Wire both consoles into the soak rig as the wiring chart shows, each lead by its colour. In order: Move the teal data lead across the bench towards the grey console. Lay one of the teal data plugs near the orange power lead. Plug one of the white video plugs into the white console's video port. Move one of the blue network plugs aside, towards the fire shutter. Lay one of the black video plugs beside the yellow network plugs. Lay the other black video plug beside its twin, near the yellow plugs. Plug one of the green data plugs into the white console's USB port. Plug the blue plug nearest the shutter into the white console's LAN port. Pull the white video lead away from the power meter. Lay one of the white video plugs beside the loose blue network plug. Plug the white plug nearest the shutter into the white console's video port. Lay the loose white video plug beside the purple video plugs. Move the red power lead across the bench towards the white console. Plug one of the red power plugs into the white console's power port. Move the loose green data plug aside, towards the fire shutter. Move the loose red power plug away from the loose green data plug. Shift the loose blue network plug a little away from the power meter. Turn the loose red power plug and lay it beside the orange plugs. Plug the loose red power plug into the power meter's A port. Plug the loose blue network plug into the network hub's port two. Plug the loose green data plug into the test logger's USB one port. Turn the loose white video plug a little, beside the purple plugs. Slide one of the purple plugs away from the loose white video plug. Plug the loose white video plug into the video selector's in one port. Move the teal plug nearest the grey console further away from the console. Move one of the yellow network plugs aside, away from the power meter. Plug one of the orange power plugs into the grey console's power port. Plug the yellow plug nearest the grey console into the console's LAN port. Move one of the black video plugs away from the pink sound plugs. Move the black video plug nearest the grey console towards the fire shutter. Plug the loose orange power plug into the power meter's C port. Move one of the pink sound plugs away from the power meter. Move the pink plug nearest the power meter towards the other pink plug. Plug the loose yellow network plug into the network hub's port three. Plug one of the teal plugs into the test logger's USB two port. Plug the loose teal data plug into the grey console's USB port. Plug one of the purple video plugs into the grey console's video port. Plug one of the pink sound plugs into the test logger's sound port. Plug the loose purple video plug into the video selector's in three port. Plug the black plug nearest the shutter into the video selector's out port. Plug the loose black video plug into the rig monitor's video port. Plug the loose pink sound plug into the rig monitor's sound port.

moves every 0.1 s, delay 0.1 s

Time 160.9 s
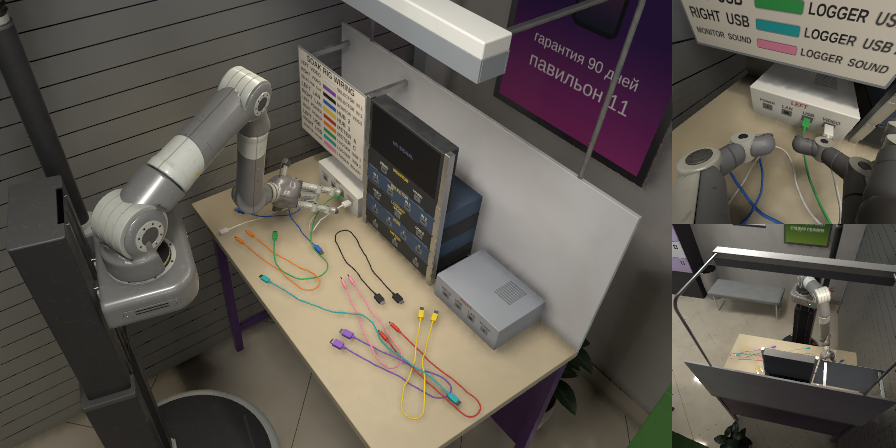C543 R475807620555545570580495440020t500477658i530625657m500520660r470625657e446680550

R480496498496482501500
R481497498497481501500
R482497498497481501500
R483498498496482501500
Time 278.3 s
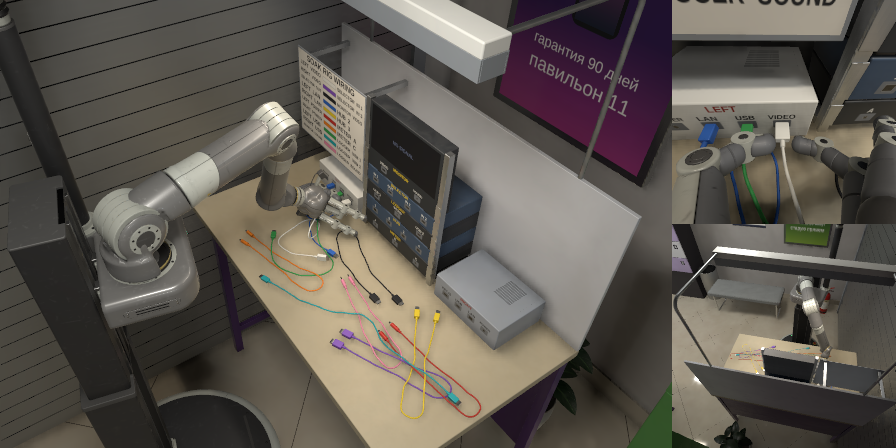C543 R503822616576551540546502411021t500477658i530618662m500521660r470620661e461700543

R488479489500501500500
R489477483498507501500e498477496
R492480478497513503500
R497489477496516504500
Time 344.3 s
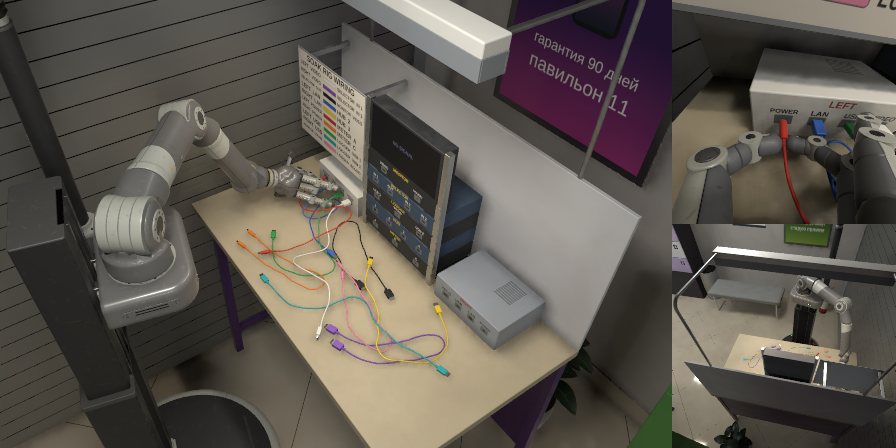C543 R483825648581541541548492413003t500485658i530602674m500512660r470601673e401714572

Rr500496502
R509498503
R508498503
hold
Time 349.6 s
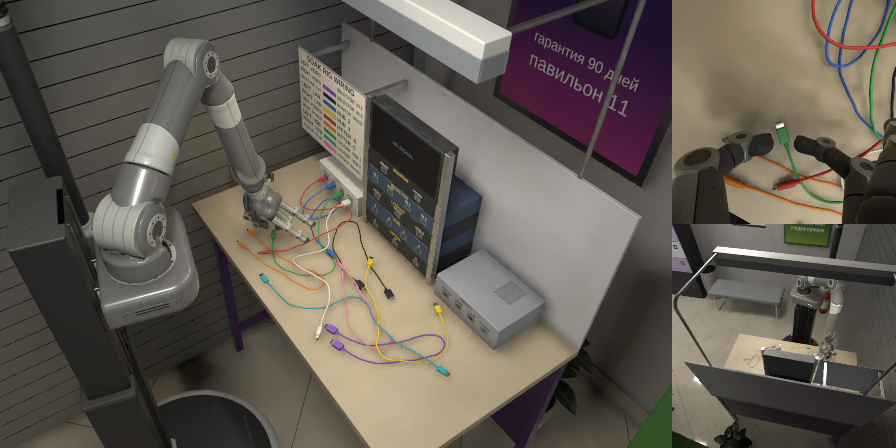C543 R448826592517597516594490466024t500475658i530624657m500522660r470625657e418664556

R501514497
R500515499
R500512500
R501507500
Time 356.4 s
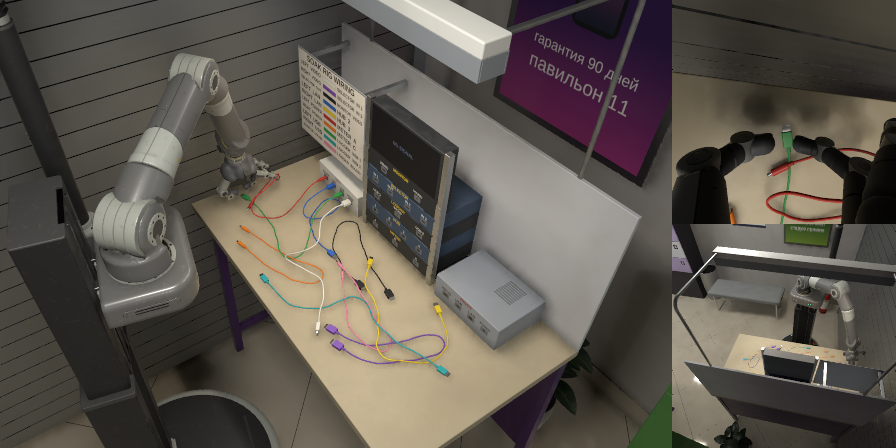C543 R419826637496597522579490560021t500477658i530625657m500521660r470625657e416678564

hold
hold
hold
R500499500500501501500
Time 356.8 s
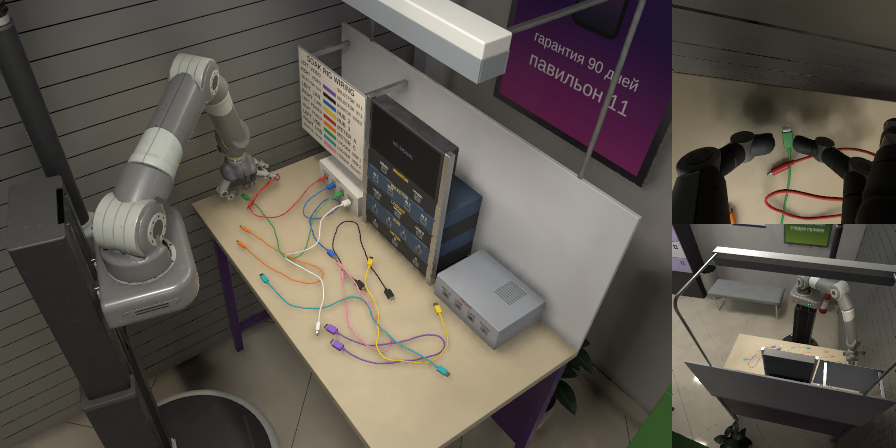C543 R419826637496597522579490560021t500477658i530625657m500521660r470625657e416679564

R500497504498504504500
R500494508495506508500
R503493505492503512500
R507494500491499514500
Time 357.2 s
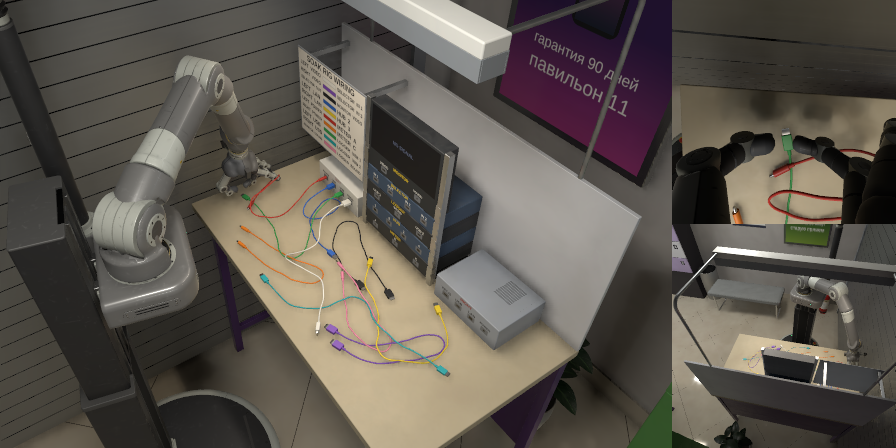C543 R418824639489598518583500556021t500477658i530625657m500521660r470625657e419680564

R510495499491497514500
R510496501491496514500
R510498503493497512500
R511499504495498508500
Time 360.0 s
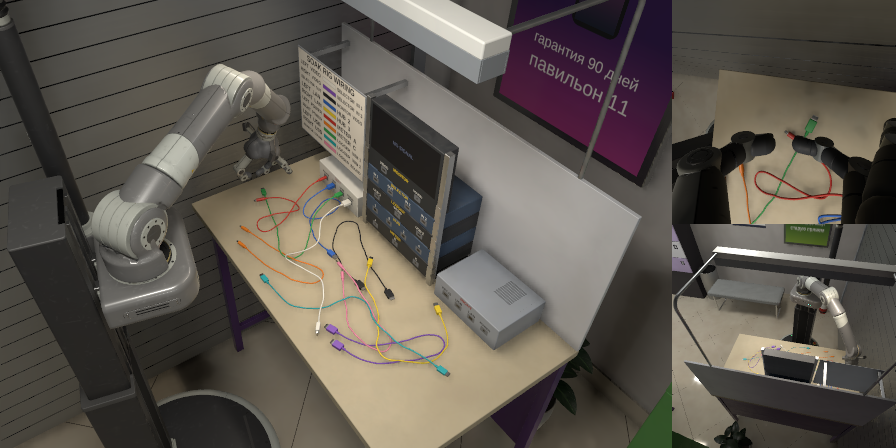C543 R430810637469595504573521565019t500478658i530625657m500520660r470625657e435684558

R502502498506484498500
R503501498506484499500
R504501498507484499500
R505502498507484500500
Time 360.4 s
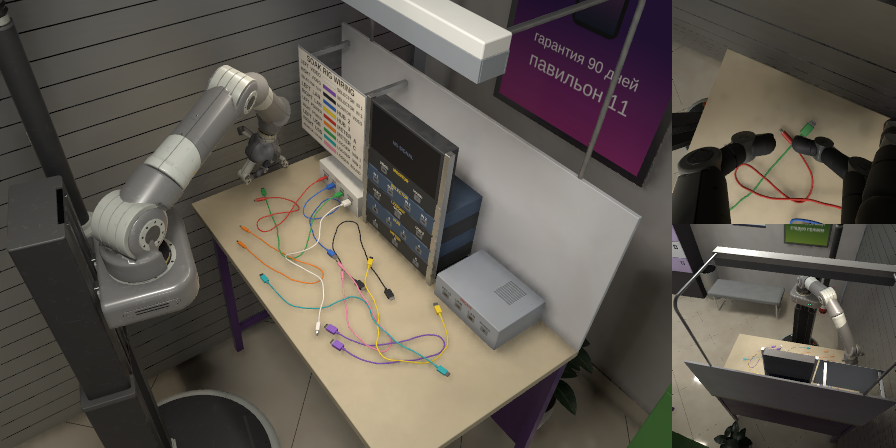C543 R431811636470595506554512583019t500478658i530625657m500520660r470625657e438684557

R503502498507483500500
R504504498507484500500
R503505498507484501500
R504507498507484501500
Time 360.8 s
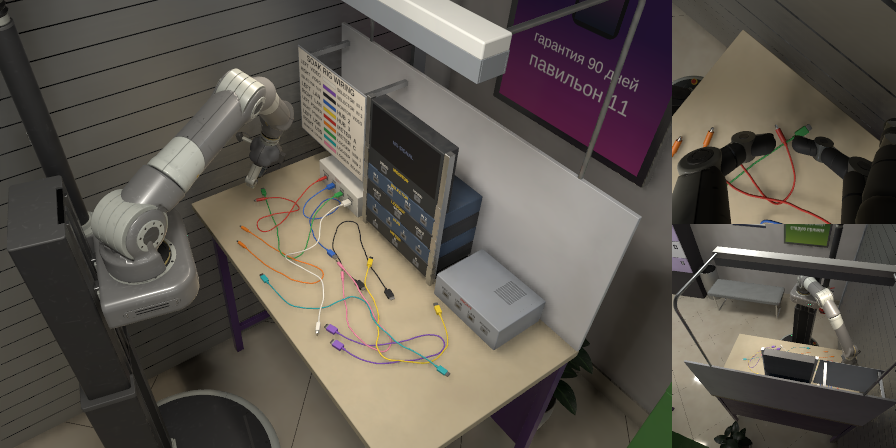C543 R433813636468594508531502595019t500478658i530625657m500520660r470625657e443685554

R504510498506484501500
R503515498506485502500
R501518499506487502500
R502522499504492501500
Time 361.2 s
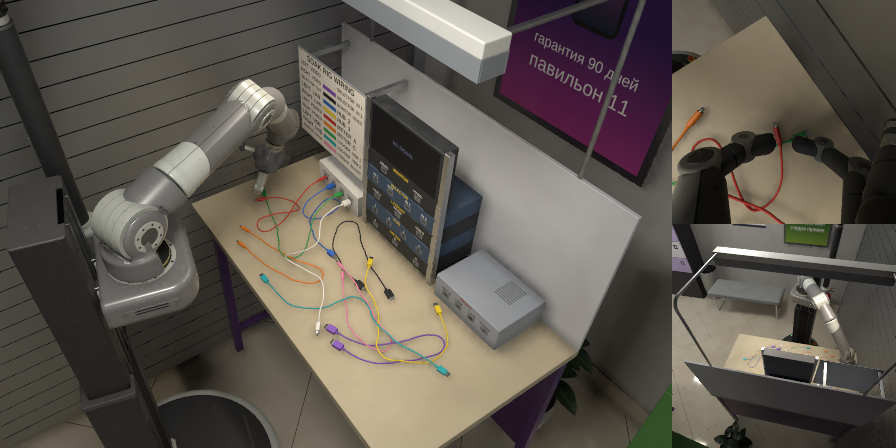C543 R434818635464593509507493599019t500478658i530625657m500520660r470625657e448691552

R501522499502496501500
R500514500
hold
hold
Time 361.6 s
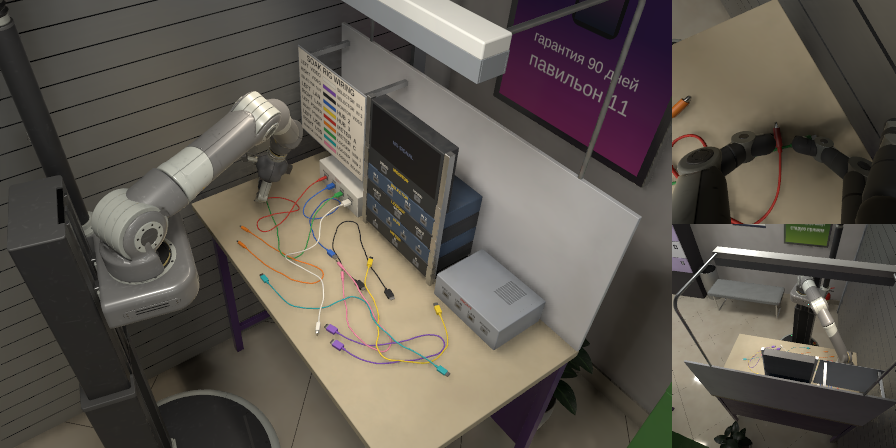C543 R434826635462592509501491600019t500478658i530625657m500520660r470625657e450699553

hold
R500500500
hold
R499502498500503500500
R499506495500507499500
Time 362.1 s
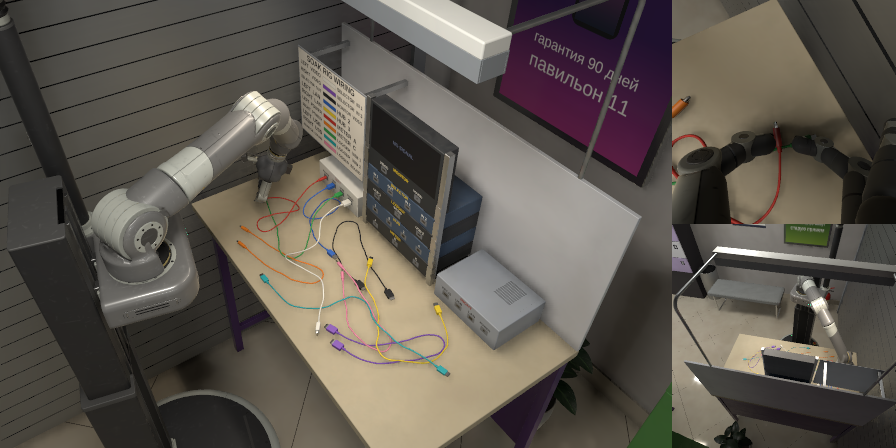C543 R434825635462592509502490600019t500478658i530625657m500520660r470625657e450699553

R499510495500507499500
R500514497
R500514499
R500509500
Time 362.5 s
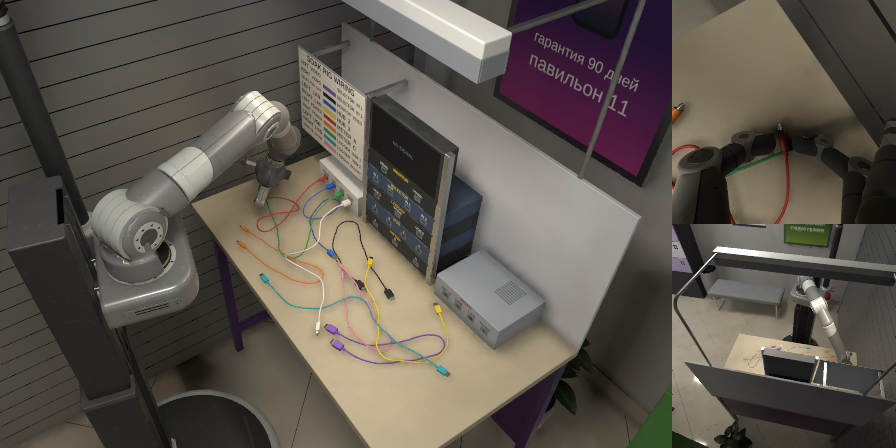C543 R434830633464592512510491599019t500478658i530625657m500520660r470625657e451699552

R500504500
hold
hold
hold
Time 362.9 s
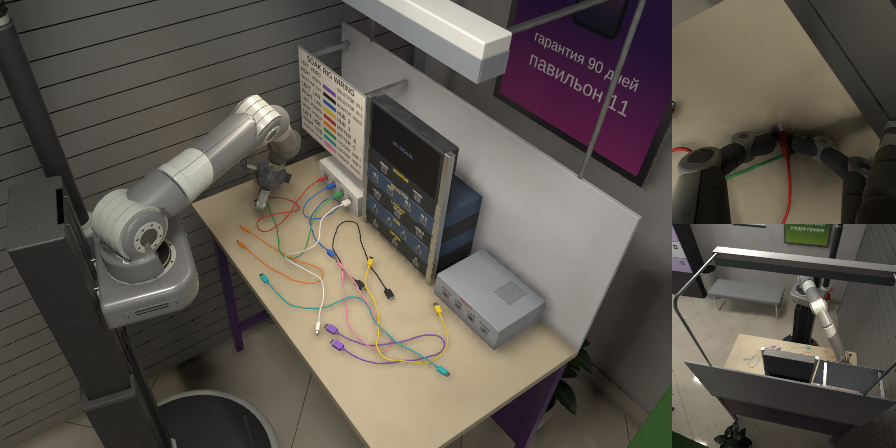C543 R434832633464592512509490599018t500478658i530625657m500519660r470625657e451701553

Rt500505500m500496501
hold
Rm500495500
Rt500504500m500495500
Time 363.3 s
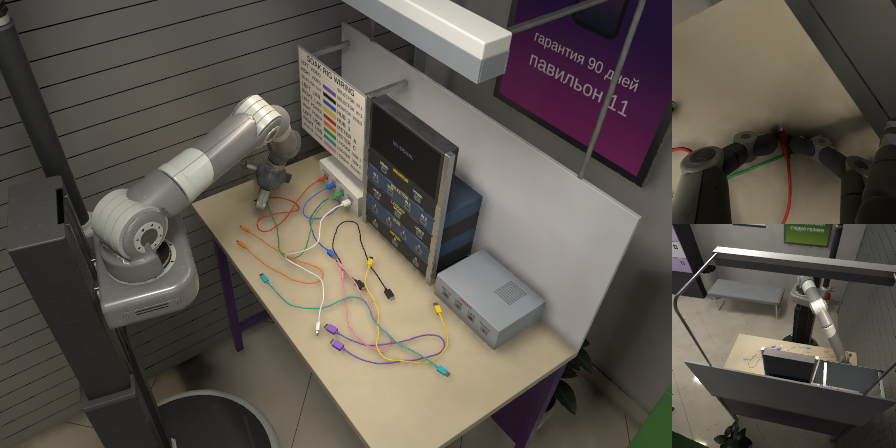C543 R434832633464592512509490599012t500481658i530625657m500516660r470625657e451701553

Rt500504500m500495500
Rt500504500m500495500
Rt500500499m500499499
Rt500501498i500498502m500497498r500497503
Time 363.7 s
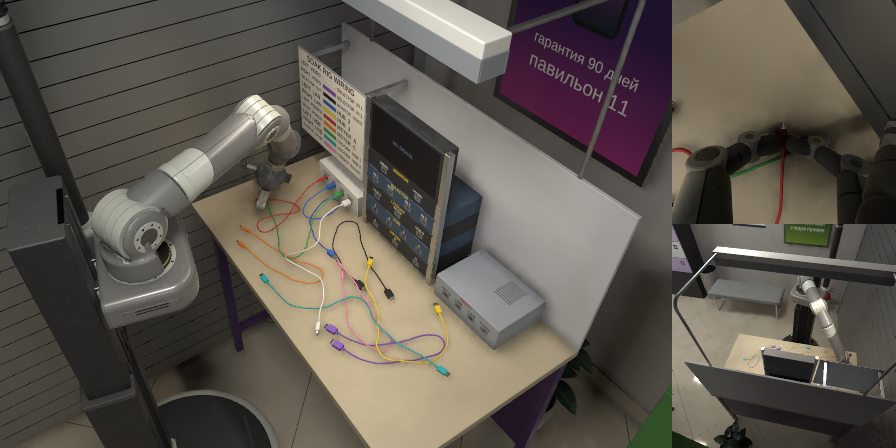C543 R434832633464592512509491599004t500484658i530625657m500512660r470625657e451701553

Ri500494505m500496497r500493506
Rt500503498i500492507m500495498r500493506
Ri500492506m500495498r500492506
Ri500492506m500497499r500492506
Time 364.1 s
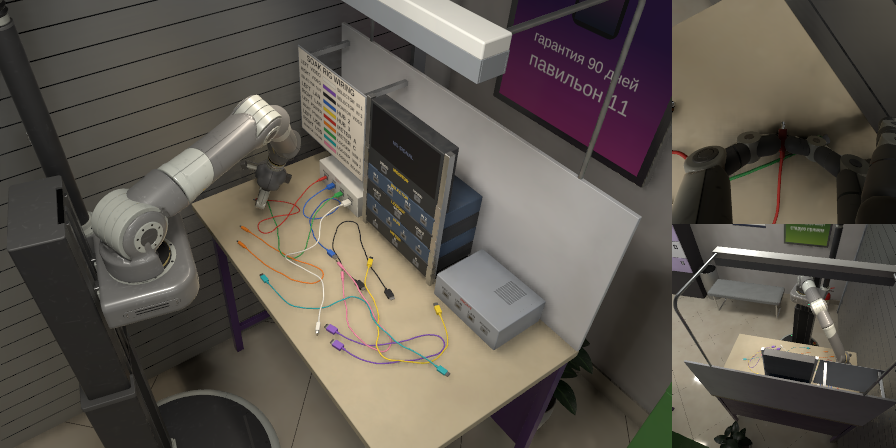C543 R434832633464592512509491599004t500484658i530620661m500511659r470619662e451701553

Rt500502499m500498499r500492506
R498496499t500503499i500495503m500496498r500492505
R495487498500499500500t500504498i500494504m500494497r500492505
R487482495500500500500t500505497i500493505m500493496r500492505
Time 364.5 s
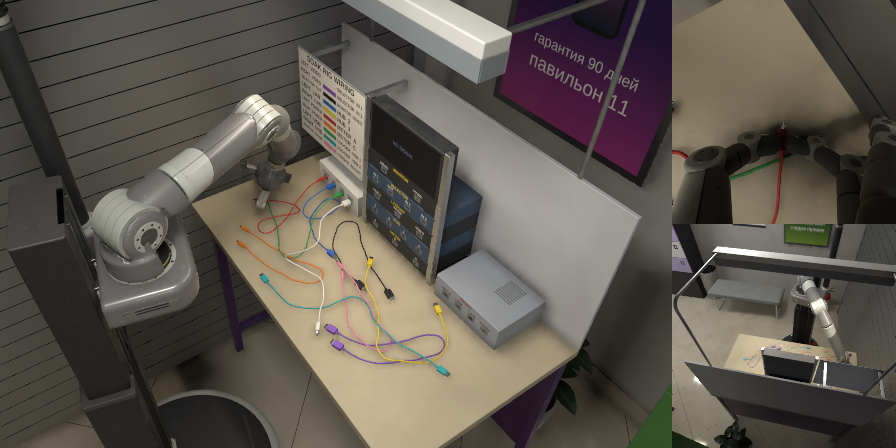C543 R434832633464592513509490599004t500484658i530611667m500511660r470612667e451700552

R476483489500505500500t500503499i500492505m500495498r500492505
R469488482500509501500i500495503r500492505
R469495480500513501500t500503498i500499500m500495497r500494503
R473500481499516500500t500504497i500498501m500494496r500496502
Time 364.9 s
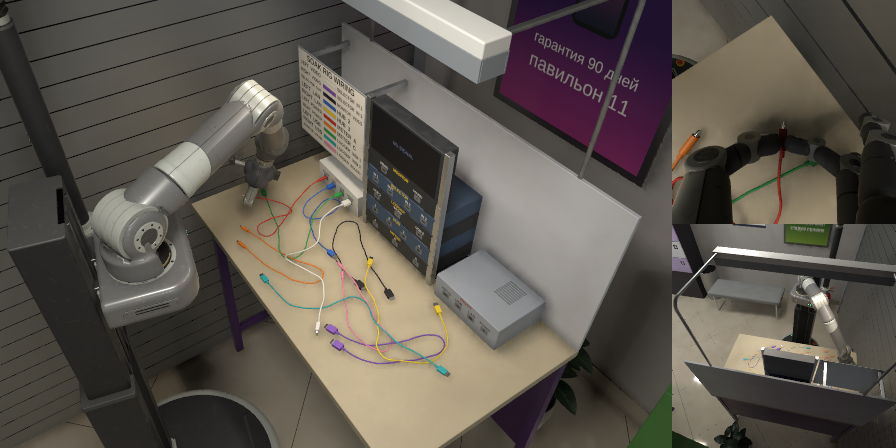C543 R424825629465592515516490598003t500484658i530603673m500511660r470602673e450689551

R476503485499516500500t500505497i500497501m500493496r500497501
R480503489500516500500t500506497i500496502m500491495r500497501
R483504491500517500500i500496502m500490495r500497501
R485504494500516500500t500507496i500496502m500489494
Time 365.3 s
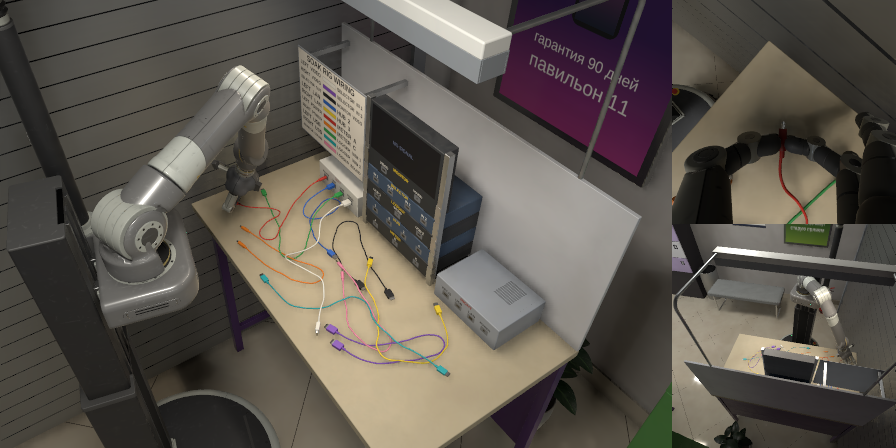C543 R414826622470592523540490591003t500484658i530600674m500511660r470597675e445680551

R485504497500516500500
R486504500500516500500t500508496m500488494
R487506502500515500500i500498501
R487508505500513500500
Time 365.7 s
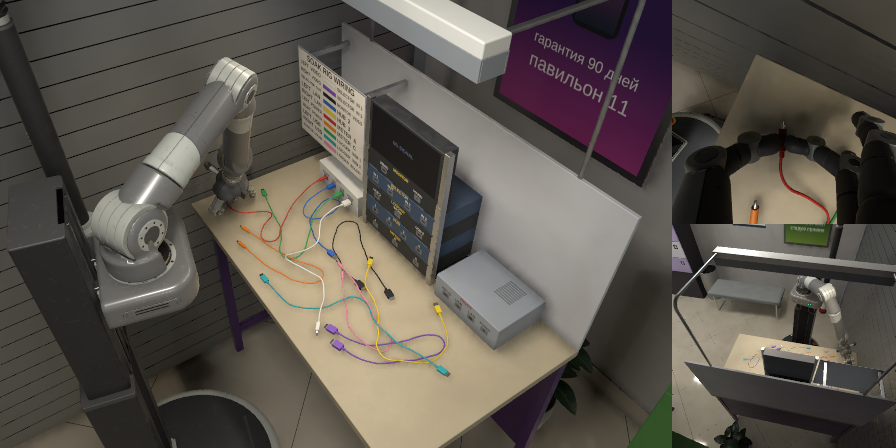C543 R407828621476592530562491578003t500484658i530597676m500511660r470595676e438677554

R488511508500509499500
R490510508500504499500
R494508504500501501500
hold
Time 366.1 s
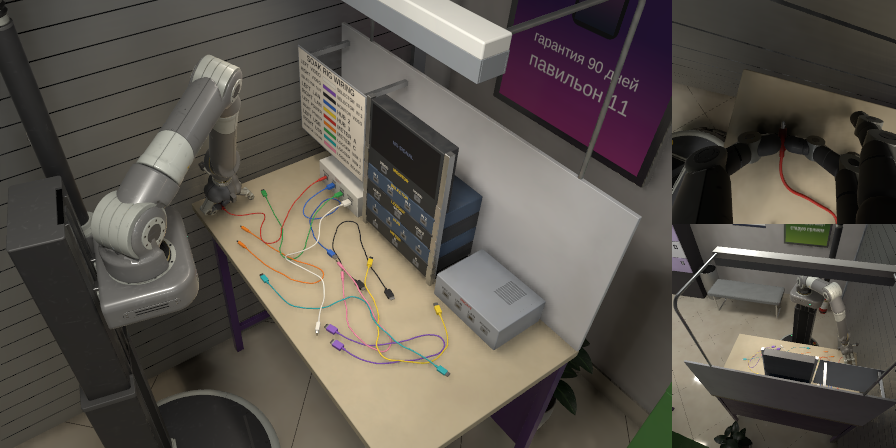C543 R403831624483593534573489567003t500484659i530595676m500511660r470601673e429678559

hold
R500500500500500500500
hold
hold
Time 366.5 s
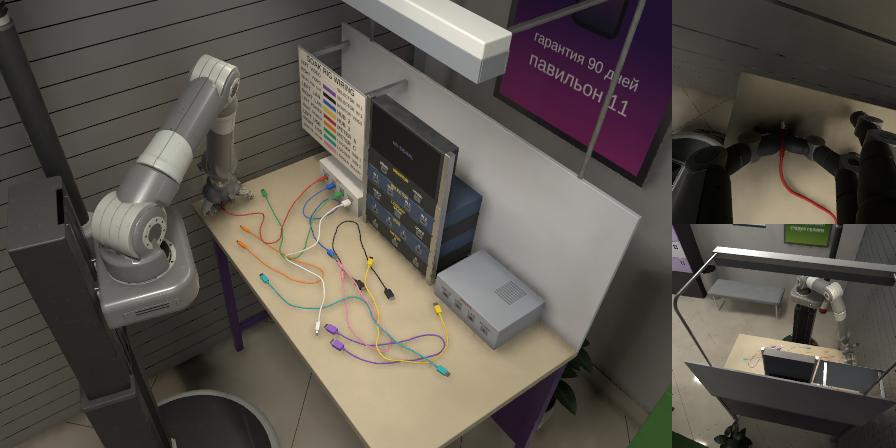C543 R403831624485592536574486566003t500484659i530595676m500511660r470600674e427678560

hold
hold
hold
R500500500500500500500
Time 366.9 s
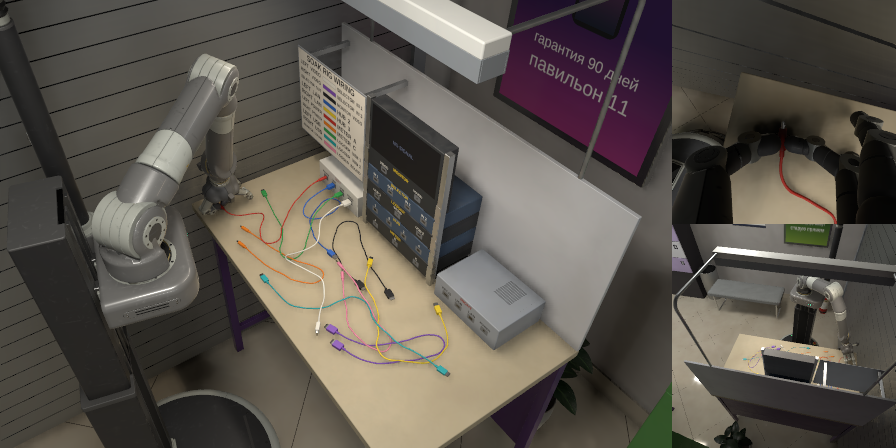C543 R403831624485592536573486566003t500484659i530595676m500511660r470598674e427678560

hold
hold
hold
R500500500
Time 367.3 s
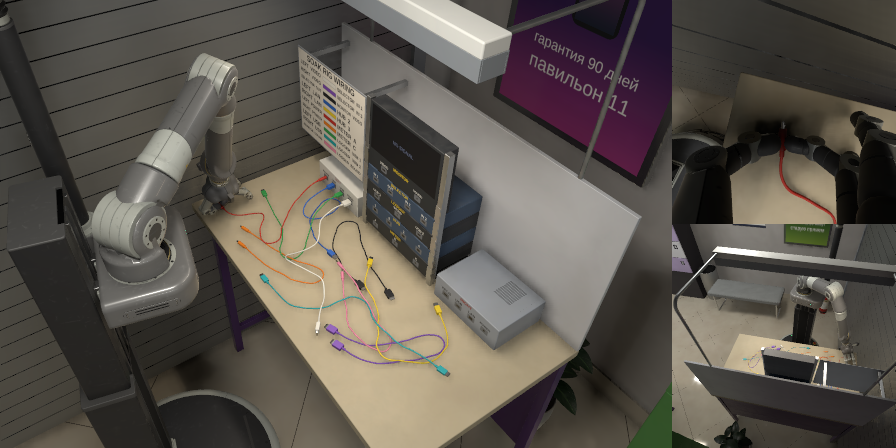C543 R403831624485592536573486566003t500484659i530595676m500511660r470598675e427678560

R500500500500500500500
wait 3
Rt500504498m500494497r500499501
Rt500499500m500499500r500501500
Rt500498500m500502500r500499500
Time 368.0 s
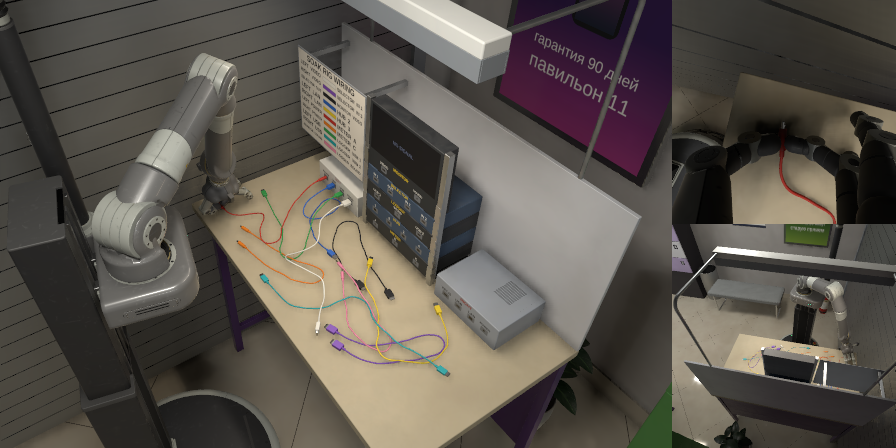C543 R403831624486592536573485566003t500484659i530595676m500511661r470597675e427678560

Rt500497500m500503500r500499500
Rt500496500m500505500
Rt500495500i500508496m500507500r500506497
Rt500498500i500517491m500505500r500519489
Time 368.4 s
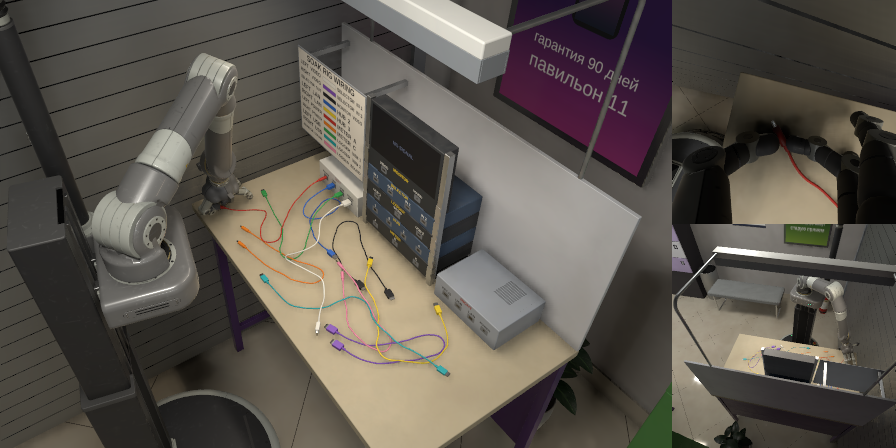C543 R403831624486592536573485566008t500482659i530595676m500513661r470597675e427678560

Rt500499499i500521487r500520487
Ri500518487r500516489
Rr500511492
R500501500499500501500i500508493
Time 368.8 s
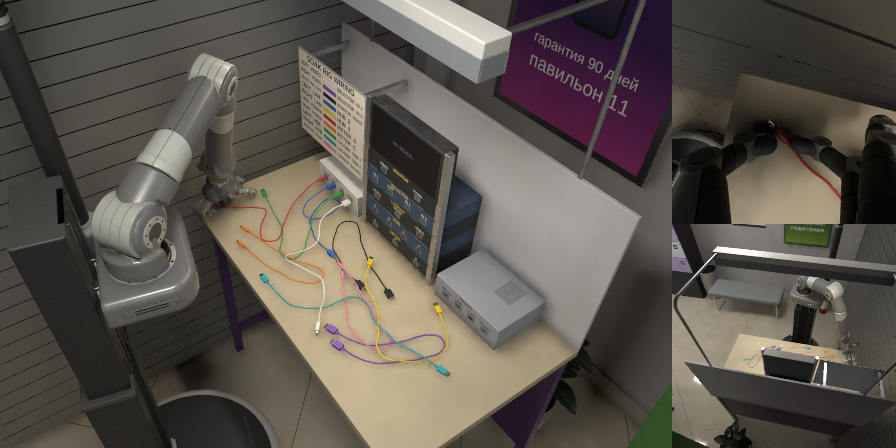C543 R403831624485592536573486566015t500480658i530615666m500518661r470617663e427678560

R499503499498499503500i500509492r500503497
R499502499498498503500i500507494r500501499
R500497500499499502500
R500489500i500505496
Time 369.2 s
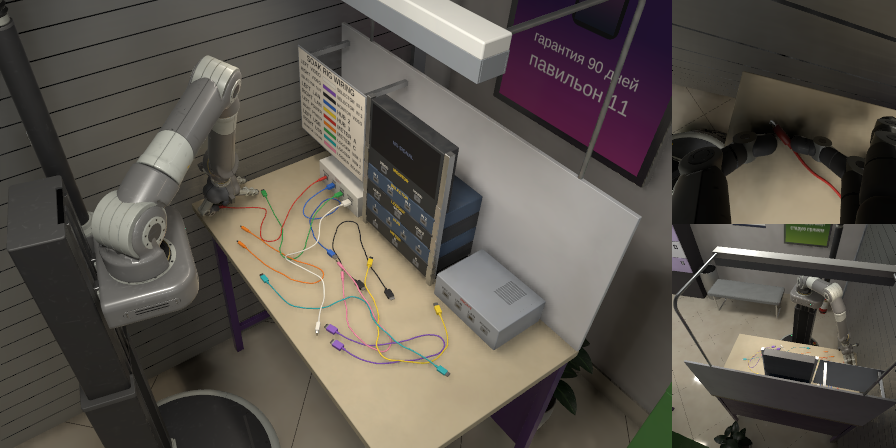C543 R402832624482592534573490568015t500480657i530620661m500518661r470623658e429679559

R500483500
R500485500
R500493500
hold
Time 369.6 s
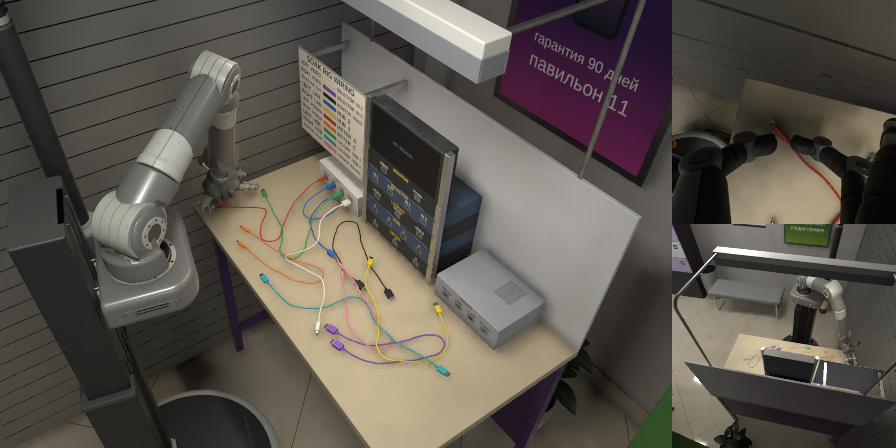C543 R402826624481592534573490568015t500480657i530625657m500518661r470625657e429674557

hold
hold
R504487497t500498500m500502499
R510474494
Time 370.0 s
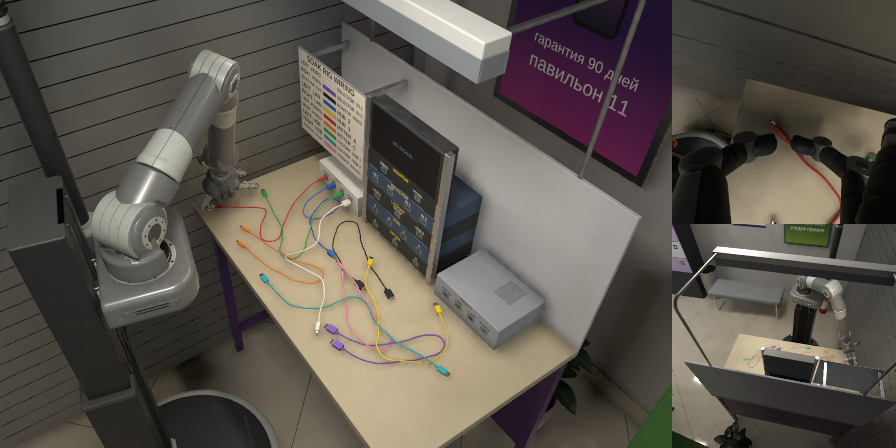C543 R402825624481592533573490568015t500480657i530625657m500518661r470625657e429674557

R524472487
R536479479
R544488475
R546494474
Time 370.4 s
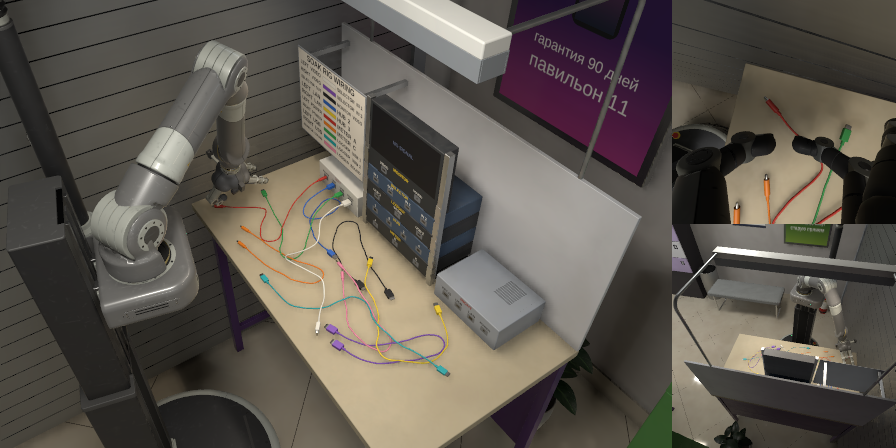C543 R414814617482592534573490568019t500478658i530625657m500520660r470625657e435665549

R547498473
R547499473
R547500473
R546500473
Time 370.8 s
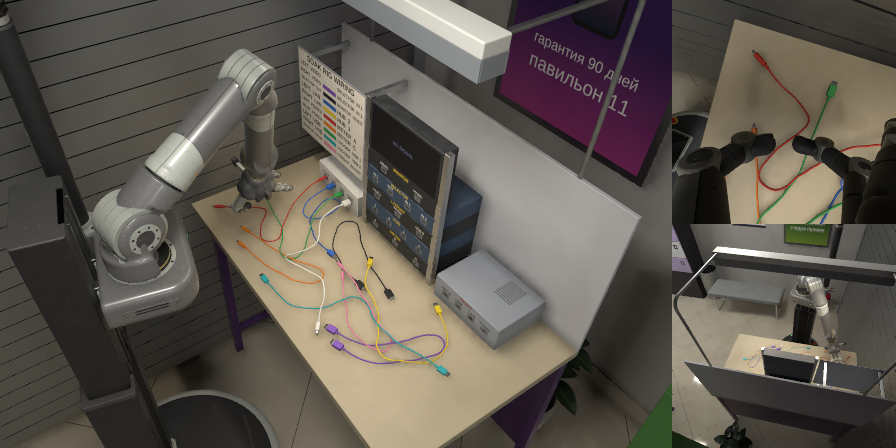C543 R435813605482592534573490568019t500478658i530625657m500520660r470625657e451663536

R546500472
R546500473500501500500
R547499473500502500500
R547499473500503500500
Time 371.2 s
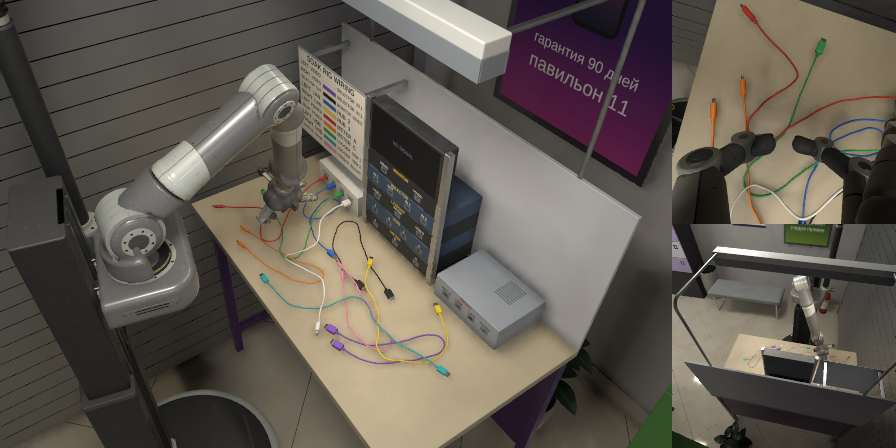C543 R456813593482592534573490567019t500478658i530625657m500520660r470625657e464664521

R547499473
R546500473500502501500
R546502474
R545505474499502500500
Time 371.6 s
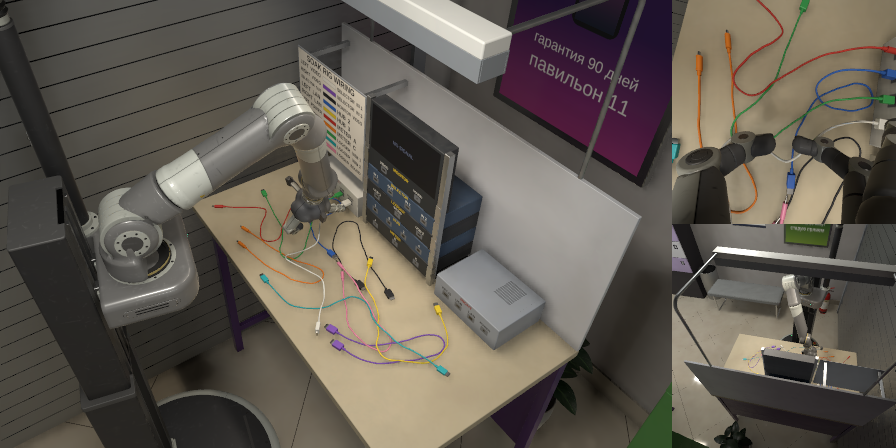C543 R477813581482592535576490565019t500478658i530625657m500520660r470625657e472666506

R541513476499502500500
R534521480500502500500
R522525488
R510524494
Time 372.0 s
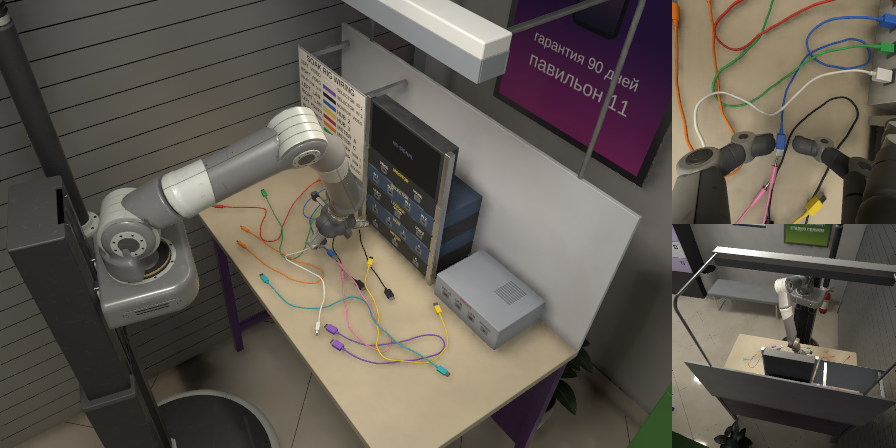C543 R494820571483592535577491563019t500478658i530625657m500520660r470625657e479674497

R502515498
hold
hold
hold
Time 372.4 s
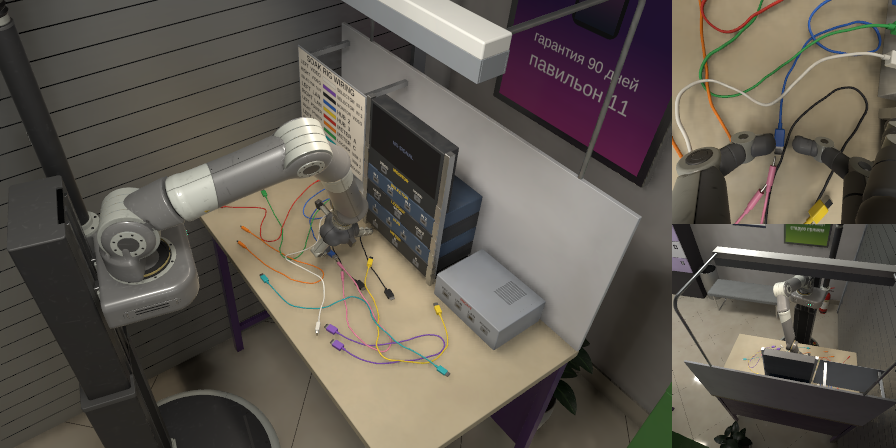C543 R495825570483592535577491563019t500478658i530625657m500520660r470625657e481680497

R500503499500504500500
R500506497500507500500
R499510498500505500500
R500513500
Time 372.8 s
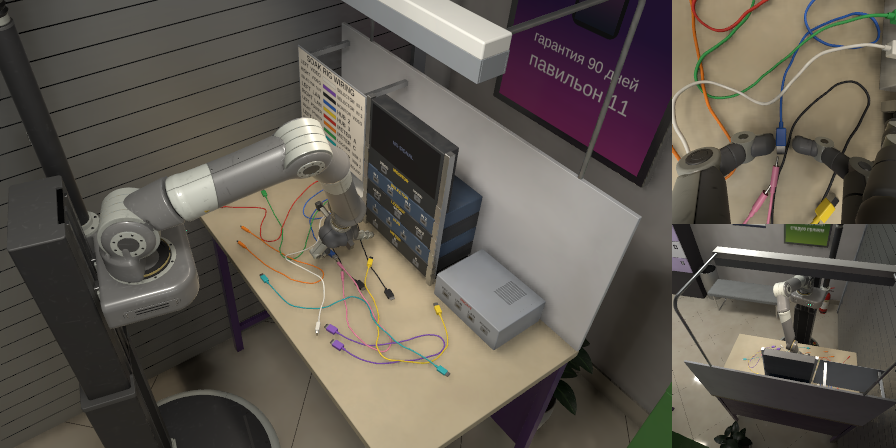C543 R495827570485592536581491558019t500478658i530625657m500520660r470625657e482680497

R500512500
R500507500
R499503500
hold
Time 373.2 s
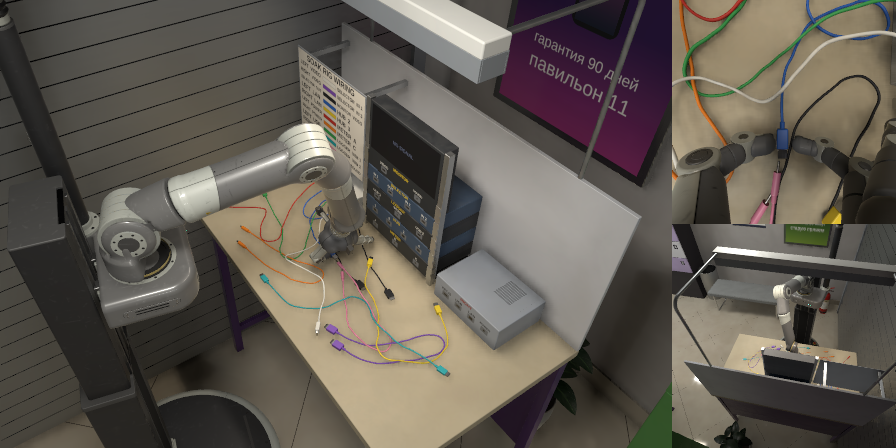C543 R495832570486592536581491557019t500478658i530625657m500520660r470625657e483684497

R500500500
hold
Rt500505500m500496500
Rt500506500m500495500
hold
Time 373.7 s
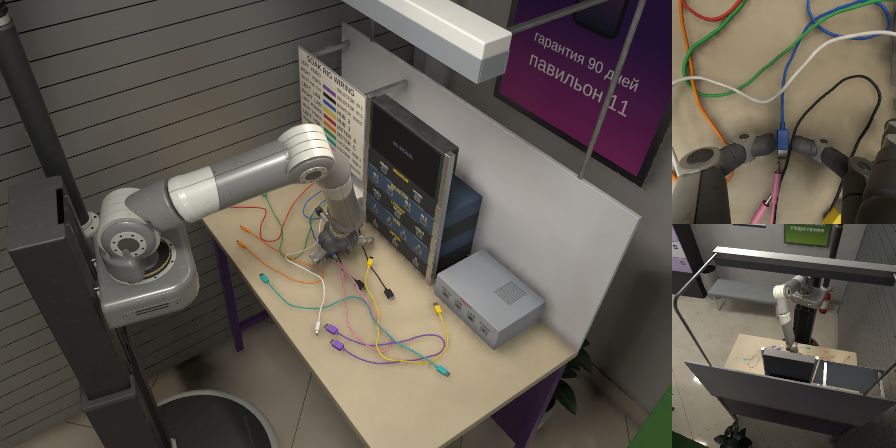C543 R495832570486592536581490557015t500480658i530625657m500518660r470625657e483684497

Rt500504500m500495500
Rt500499500i500499501m500499500
Rt500500499i500496503m500496498r500496503
Rt500501498i500493506m500495497r500493506
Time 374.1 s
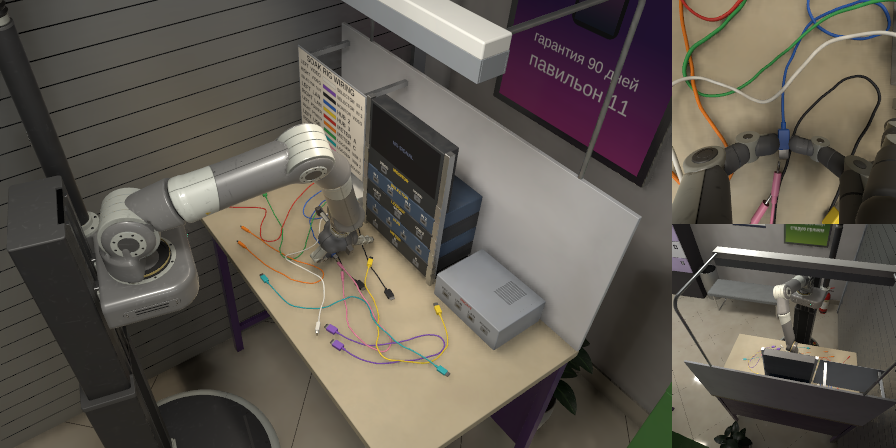C543 R495832570486592536581490557011t500482658i530625657m500516660r470624657e483684497

Rt500502498i500493506r500493506
Rt500504498i500492506m500495498r500492506
Rt500503499i500492506m500497499r500492506
Ri500492506r500492506
